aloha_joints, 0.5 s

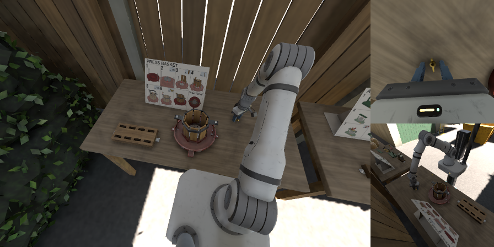R joints 5 52 99 0 28 131, 607 -49 17, 0 0 -100, -70 72 0, 37. Torso joints 565. Base. Camera -7 166 784, 54 12 -83, 22 -98 0
[0.091, 0.914, 1.736, 0.004, 0.487, 2.278, 0.34, 0.565, 0.000, 0.000, 0.000]

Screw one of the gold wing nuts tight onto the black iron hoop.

[0.090, 0.924, 1.734, 0.005, 0.478, 2.279, 0.07, 0.565, 0.000, 0.000, 0.000]
